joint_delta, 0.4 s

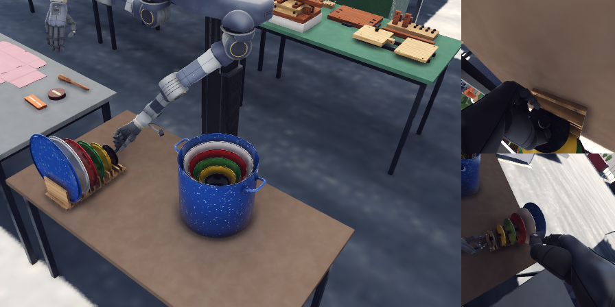R joints 86 93 -60 91 107 -94 -24, 401 -403 522, -11 -8 -99, 81 56 -14, 19, tips 51 87 76, 21 120 117, 4 123 122, -13 124 115, -30 109 99. L joints -46 52 -125 42 12 -61 14, 400 -176 64, 96 22 -19, -4 76 64, 25, tips 15 -19 124, 15 -75 125, 6 -44 75, -10 -41 66, -21 -39 60. Torso joints 670. Base. Camera 1377 1083 1345, -64 -43 -64, -59 81 5

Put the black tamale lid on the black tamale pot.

R500500500500500500500499t500500499i500500500r500500500l500500500 L511503498497496519495499t500500500i500500500m500500500r500500500l501500499 B500500500
